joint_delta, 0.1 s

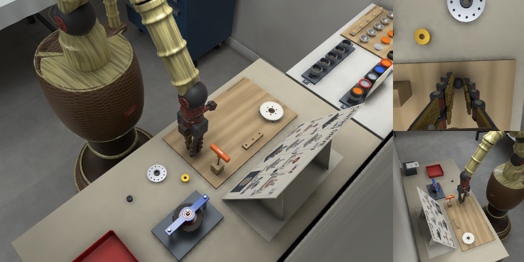R joints 2 14 37 100 -1 29 97, 529 -19 31, 0 -1 -100, -99 15 0, 17. Torso joints 245. Base. Camera 908 -507 1039, -34 45 -83, 79 61 1

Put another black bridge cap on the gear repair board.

R500500500500500500500513
